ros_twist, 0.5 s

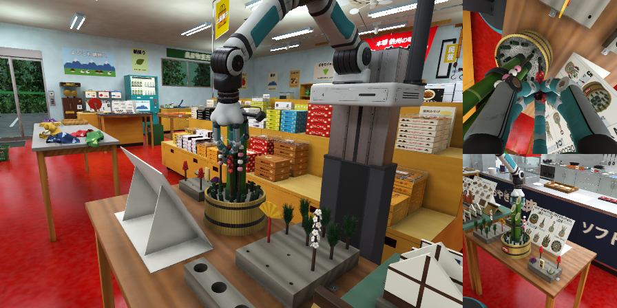R 636 -30 1037, -17 -17 -97, 87 -48 -7, 12, tips 0 -14 144, 13 -4 145, 8 11 145, -8 11 145, -13 -4 145. Base. Camera 1084 580 1190, -58 -78 -22, -80 59 2

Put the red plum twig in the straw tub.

twist: {linear: {x: -0.004, y: -0.003, z: -0.024}, angular: {x: 0.00, y: 0.00, z: 0.00}}
gripper: {position: 0.000}
thumb: {thumb_x: 0.000, thumb_y: 0.000, thumb_z: 0.000}
index: {index_x: 0.000, index_y: 0.000, index_z: 0.000}
middle: {middle_x: 0.000, middle_y: 0.000, middle_z: 0.000}
ring: {ring_x: 0.000, ring_y: 0.000, ring_z: 0.000}
little: {little_x: 0.000, little_y: 0.000, little_z: 0.000}
cmd_vel: {linear: {x: 0.000, y: 0.000}, angular: {z: 0.000}}
